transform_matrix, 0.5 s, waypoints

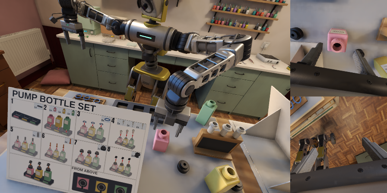R 300 -360 249, 0 0 -100, 0 -100 0, 110. L 500 312 133, 0 0 -100, -16 99 0, 76. Base. Camera 837 343 533, -73 -30 -62, -45 88 11
right matrix: 1.000 0.000 0.001 0.300 0.000 -1.000 0.001 -0.360 0.001 -0.001 -1.000 0.249; gripper: 0.110
left matrix: -0.988 -0.157 0.002 0.500 -0.157 0.988 -0.001 0.312 -0.002 -0.002 -1.000 0.133; gripper: 0.076
base: 0.000 0.000 0.000

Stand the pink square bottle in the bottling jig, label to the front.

left matrix: -0.957 -0.289 0.002 0.498 -0.289 0.957 -0.003 0.305 -0.001 -0.003 -1.000 0.100
